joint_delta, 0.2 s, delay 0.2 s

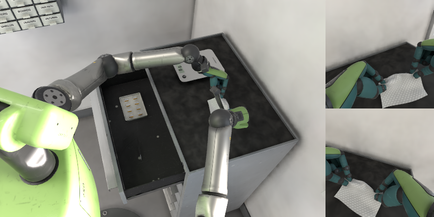R joints 66 -1 -65 71 30 -66 76, 656 169 212, 7 44 -90, 100 -5 5, 0, tips 14 38 125, 17 52 126, 6 45 63, -10 43 56, -22 42 51. L joints 53 50 -43 83 73 -57 25, 664 280 211, 2 -44 -90, -100 4 -5, 0, tips 18 -38 125, 22 -51 126, 6 -45 63, -10 -43 56, -22 -42 51. Camera 230 -289 1049, 18 56 -81, 95 -30 0

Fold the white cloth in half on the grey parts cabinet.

R526505496526478492513500t502515495i502485495m500500500r500500500l500500500 L507514519530491516506500t499485495i497513495m500500500r500500500l501501500
